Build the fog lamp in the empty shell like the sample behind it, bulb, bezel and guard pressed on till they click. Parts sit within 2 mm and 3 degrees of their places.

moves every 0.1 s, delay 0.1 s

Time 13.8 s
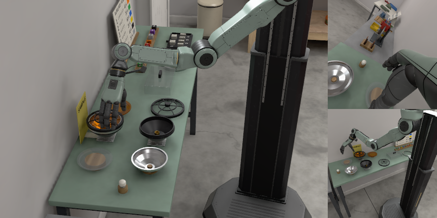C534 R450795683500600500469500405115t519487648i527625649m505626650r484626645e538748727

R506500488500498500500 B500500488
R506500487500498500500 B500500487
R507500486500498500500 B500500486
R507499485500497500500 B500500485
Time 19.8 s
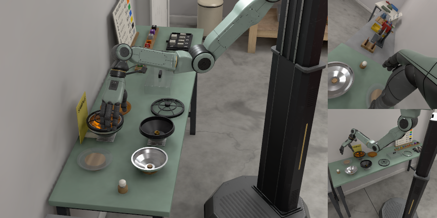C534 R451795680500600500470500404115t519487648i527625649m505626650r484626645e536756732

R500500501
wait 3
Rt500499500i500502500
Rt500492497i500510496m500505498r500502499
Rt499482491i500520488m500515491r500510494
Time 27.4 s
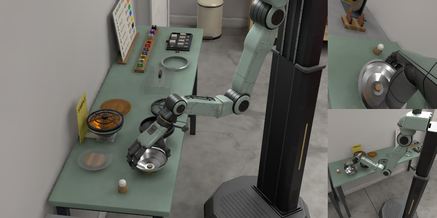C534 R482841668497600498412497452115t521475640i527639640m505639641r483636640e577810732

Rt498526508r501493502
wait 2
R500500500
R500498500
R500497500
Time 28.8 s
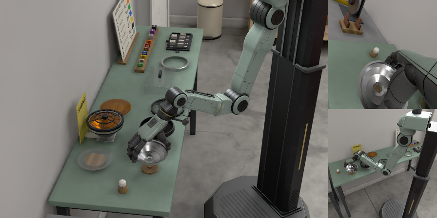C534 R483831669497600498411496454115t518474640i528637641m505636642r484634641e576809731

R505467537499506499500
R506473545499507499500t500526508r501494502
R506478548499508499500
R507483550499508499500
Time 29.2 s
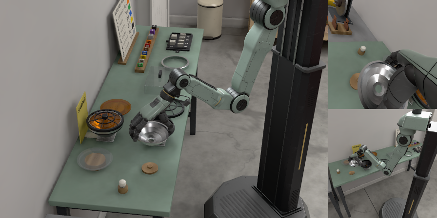C534 R485818686497600496407495462115t518474640i528636641m505636642r484634641e577810735

R507486552499508499500
R507492553499507499500
R507499550500506499500
R505510536500504499500
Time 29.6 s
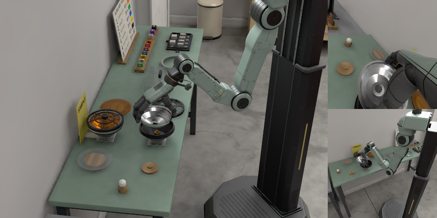C534 R489813711497600493404495474115t519473640i528636642m505636642r484633641e582812743

R502519521500503500500t501526507i498484505m500493501r501494502
R501515509
R501505502
R500500500501500500500
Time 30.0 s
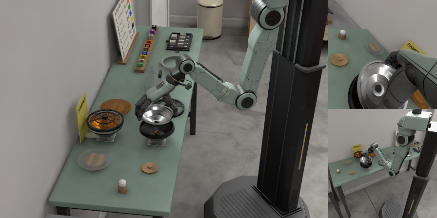C534 R489818717497600493403495477115t521474640i528637641m505636642r483633641e587813746

hold
R500501500t497522507i498485505m501493502
R500509499500500498500t497516505i498489504m501495501
R499517499500500496500t497512504i498491504m501496501
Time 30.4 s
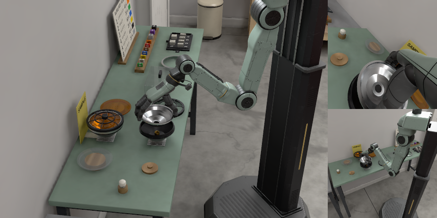C534 R489819717497600494403496477115t520474640i527637641m505636642r483633641e588813746

R499520500500500496500t497509503i498492503m501497501r501495502
R499518500t497508502i498492503m501498501
R500515500500500499500t497506502i499492503r501495502
R501511500t497505501i499493502
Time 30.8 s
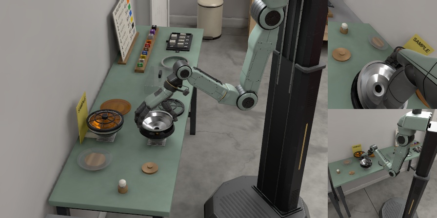C534 R489827716502600494403500477115t520474640i527638641m505637642r483634641e589814746

R500509500i499493503
R500507500t497504501r501495502
R500506501
R501507501
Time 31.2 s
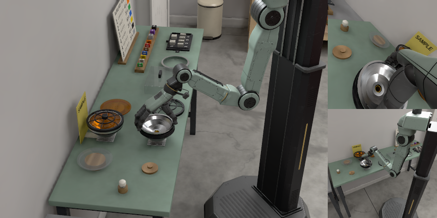C534 R489831716502600494403501477115t520474640i527639641m505638642r483634641e591814746

hold
R500504500t496503501r502496501
Ri499493503
hold
Rt498503501i499495502m500497501r501497501
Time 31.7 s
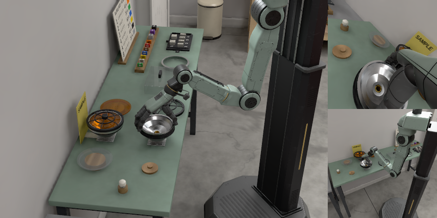C534 R489832716501600494403500477115t520473640i527638641m506639642r484634641e592814747

Rt499501500i500498500m500499500r500499501
Rt500499500i500501500m500501500r500501500
Rt499499499i500501499m500501499
Rt496499499r500500499
Rt499499499i500501499m500501499r500501499
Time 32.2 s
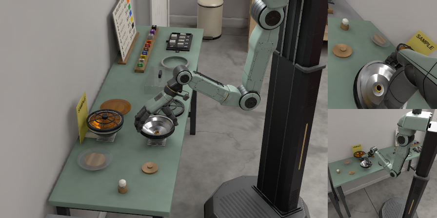C534 R489833716502600494403501477115t520472639i527640640m506640641r484636641e592814747

Rt499497498i500503498m500503497r500503497
Rt499493496i500506495m500507494r500509493
Rt500493495i500506495m500505495r500508493
R500500500t501496497r500508493
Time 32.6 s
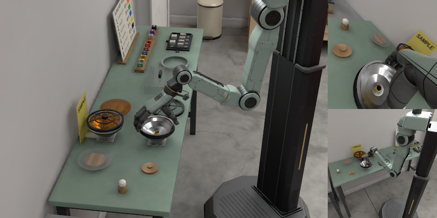C534 R489833716502600494403501477115t518467636i527644637m506645637r484641636e591814747

hold
R500497500t501501501
R500493500t500501501
R500489500
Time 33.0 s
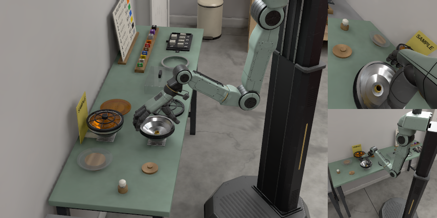C534 R489832716502600494403501477115t520465635i528647634m506646635r483647631e591814747

R500485500
R500481500
R500482500
R500489500
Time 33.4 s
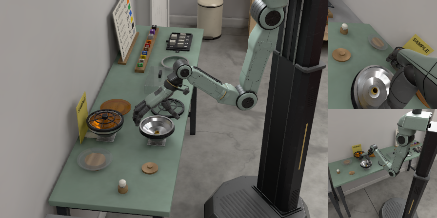C534 R489825716502600494403501477115t519465635i528647634m506646635r483647631e588814746

hold
hold
hold
R494500485500499500500t500504502i500496503m499498503r500497503
R487500468501498500500t500508504i500492506m499494506r500494506
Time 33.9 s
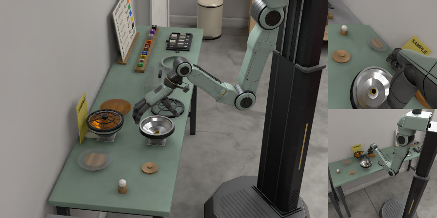C534 R489823716502600494403501477115t519465635i528647634m506646635r483647631e586813746

R482501456501496500500t500510506i500490508m500491508r500491508
R480502451501495501500t500509506i500489508m500489508r500489508
R480501448501494501500i500489507m500489507r500489507
R480500448500493501500t500503501i500488506m500489506r500489506
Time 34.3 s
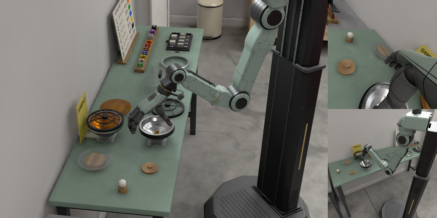C534 R482823699503600496404501472115t519475641i527637643m505638643r484638639e577811739

R479500448500493501500t500503501i500489505m500489504r500489504
R479501449501493502500t500505502i500489503m500489502r500489502
R479501448501493502500t500507505i500491502m500489501r500489501
R479501448500493502500t500509505i500492501m500490501r500490500
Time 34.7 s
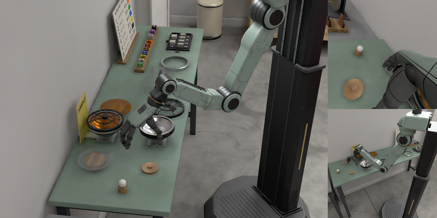C534 R472824677502600498408501462115t519480643i527622649m505624649r484624645e565805729

R479501448500493501500t500510504i500492500m500490500r500490500
R480502449500494501500t500511502i500490500m500490500r500490500
R480504450500494502500t500510501i500490500m500489500r500489500
R480507452500495502500t500509500i500490500m500489500r500489500
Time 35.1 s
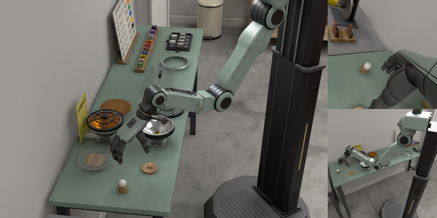C534 R463825654502600500412502452100t519492649i527611650m505611650r484611645e554795717

R484512462499497501500t500509500i500496500m500495500r500495500
R489517474499498501500t500510500i500496500m500495500r500496500
R495513487t500511500i500496500
Rt500506500i500501500m500499500r500498500
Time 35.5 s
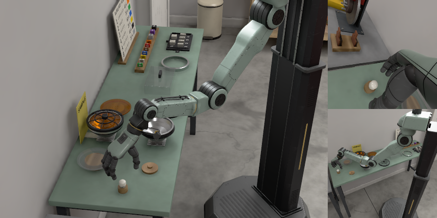C534 R456830637501600501415502447079t519504649i527602650m505601650r484601645e547785707

R499501501t501508500i500494500m500496500
Rt500499500i500499500m500499500
Rt500502500i500498500
R500500500t500502500
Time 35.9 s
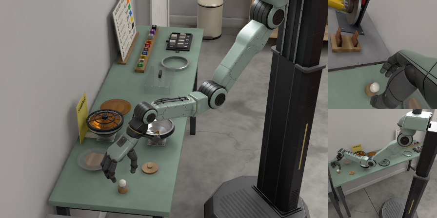C534 R455831636500600500415500447066t520512649i527598650m505597650r484600645e547785706

Rt500503500
R500504500t500501500i500497500m500497500r500497500
R500514501t500504500i500494500m500493500r500493500
R500520501t500507500i500490500m500490500r500490500
